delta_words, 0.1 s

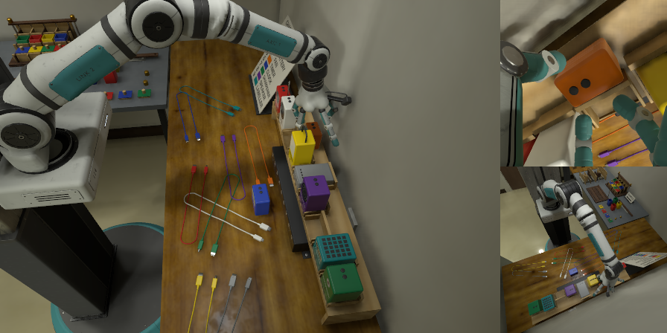R 207 730 764, 17 99 2, -98 17 -13, 60, tips 0 -38 147, 113 -37 129, 22 31 146, -22 30 147, -109 -36 132. Base. Camera 906, 1 78 63, 100 -1 0

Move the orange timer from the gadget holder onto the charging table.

R right 1 down 22 away 1 tipaway 0 open 1t500500500i500500500m500500500r500500500l497499497 B500500500
